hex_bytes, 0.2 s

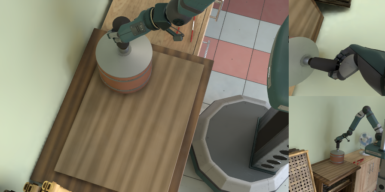R -71 1022 639, -39 74 56, -82 0 -57, 36, tips 15 18 124, 21 69 125, 4 68 125. Camera 1331, 0 93 38, 100 0 0

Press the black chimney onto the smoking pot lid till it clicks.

80C7F9812818804809C75800800800800800800800800800
